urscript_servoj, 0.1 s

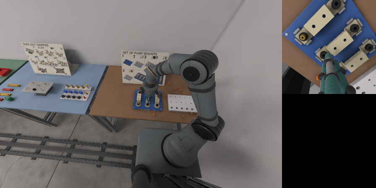R joints 50 -99 29 107 -14 50 -54, 401 148 935, 2 0 -100, 100 0 2, 12. Torso joints 765. Base. Head 5 56. Camera 10 175 1587, 56 5 -83, 9 -100 0
servoj([0.8788, -1.7256, 0.5127, 1.8715, -0.2424, 0.8674, -0.9360])
rq_move(230)
set_torso([0.765])
set_base([0.000, 0.000, 0.0000])
set_head([0.0857, 0.9774])

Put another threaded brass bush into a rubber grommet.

servoj([0.8887, -1.7641, 0.5422, 1.9041, -0.2108, 0.8012, -0.8974])
rq_move(254)
